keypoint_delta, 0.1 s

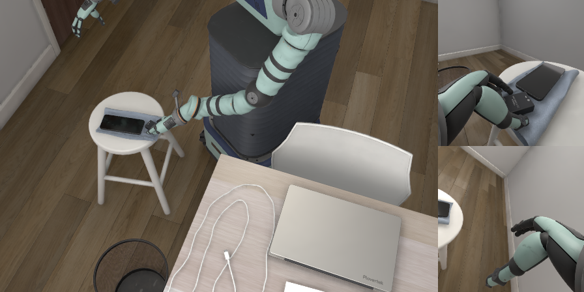R -467 1135 1268, 0 100 1, -81 1 -59, 81, tips 12 -10 103, 18 89 104, 3 90 105. L -246 1380 1007, -57 71 42, 59 0 81, 32, tips 12 -9 104, 12 -69 105, 5 -37 61. Camera 1846, 0 83 55, 100 0 0

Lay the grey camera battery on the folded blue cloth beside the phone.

R500500500t500500500i500500500m500500499 L500499500503500504498500497t500500500i500500500m500500501
